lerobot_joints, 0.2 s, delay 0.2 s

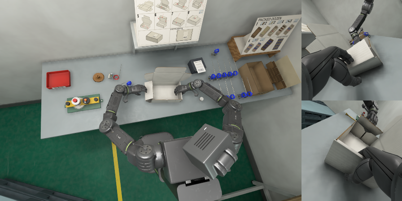R joints 47 44 -70 77 107 -54 -66, 483 -160 18, -11 11 -99, 18 98 9, 25, tips 12 20 104, 18 58 105, 3 58 105, -10 59 102, -24 61 92. L joints 43 41 -60 65 135 -63 -92, 514 148 73, -4 -53 -85, -15 84 -52, 47, tips 13 -9 104, 18 -69 105, 4 -70 105, -11 -70 102, -23 -72 92. Torso joints 882. Base. Camera 142 246 1133, 27 -14 -95, -16 -98 9
{"right_j1.pos": 46.8, "right_j2.pos": 43.8, "right_j3.pos": -70.4, "right_j4.pos": 77.4, "right_j5.pos": 106.6, "right_j6.pos": -54.0, "right_j7.pos": -65.6, "right_grip.pos": 32, "right_thumb_x.pos": 12.5, "right_thumb_y.pos": 20.2, "right_thumb_z.pos": 104.1, "right_index_x.pos": 17.9, "right_index_y.pos": 58.3, "right_index_z.pos": 105.5, "right_middle_x.pos": 3.1, "right_middle_y.pos": 58.4, "right_middle_z.pos": 105.1, "right_ring_x.pos": -10.2, "right_ring_y.pos": 59.0, "right_ring_z.pos": 102.2, "right_little_x.pos": -24.2, "right_little_y.pos": 60.8, "right_little_z.pos": 91.9, "left_j1.pos": 43.3, "left_j2.pos": 40.7, "left_j3.pos": -59.9, "left_j4.pos": 65.1, "left_j5.pos": 134.8, "left_j6.pos": -62.8, "left_j7.pos": -91.6, "left_grip.pos": 59, "left_thumb_x.pos": 12.5, "left_thumb_y.pos": -9.2, "left_thumb_z.pos": 104.2, "left_index_x.pos": 17.5, "left_index_y.pos": -68.7, "left_index_z.pos": 104.9, "left_middle_x.pos": 3.5, "left_middle_y.pos": -69.6, "left_middle_z.pos": 105.0, "left_ring_x.pos": -10.8, "left_ring_y.pos": -70.4, "left_ring_z.pos": 101.8, "left_little_x.pos": -23.4, "left_little_y.pos": -71.8, "left_little_z.pos": 91.6, "t1.pos": 881.5, "forward.pos": 0.0, "left.pos": 0.0, "turn_left.pos": 0.0}

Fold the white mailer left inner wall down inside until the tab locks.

{"right_j1.pos": 46.6, "right_j2.pos": 43.0, "right_j3.pos": -70.5, "right_j4.pos": 75.7, "right_j5.pos": 107.3, "right_j6.pos": -54.9, "right_j7.pos": -66.1, "right_grip.pos": 31, "right_thumb_x.pos": 12.3, "right_thumb_y.pos": 20.1, "right_thumb_z.pos": 104.1, "right_index_x.pos": 17.8, "right_index_y.pos": 58.7, "right_index_z.pos": 105.0, "right_middle_x.pos": 3.1, "right_middle_y.pos": 58.7, "right_middle_z.pos": 104.9, "right_ring_x.pos": -10.2, "right_ring_y.pos": 59.5, "right_ring_z.pos": 102.2, "right_little_x.pos": -23.6, "right_little_y.pos": 60.4, "right_little_z.pos": 91.7, "left_j1.pos": 41.9, "left_j2.pos": 30.4, "left_j3.pos": -55.8, "left_j4.pos": 56.4, "left_j5.pos": 139.7, "left_j6.pos": -70.8, "left_j7.pos": -100.0, "left_grip.pos": 59, "left_thumb_x.pos": 12.8, "left_thumb_y.pos": -10.1, "left_thumb_z.pos": 104.4, "left_index_x.pos": 17.5, "left_index_y.pos": -69.8, "left_index_z.pos": 105.0, "left_middle_x.pos": 3.5, "left_middle_y.pos": -69.7, "left_middle_z.pos": 104.9, "left_ring_x.pos": -10.7, "left_ring_y.pos": -70.1, "left_ring_z.pos": 102.2, "left_little_x.pos": -23.3, "left_little_y.pos": -72.0, "left_little_z.pos": 91.6, "t1.pos": 881.0, "forward.pos": 0.0, "left.pos": -0.1, "turn_left.pos": 0.0}
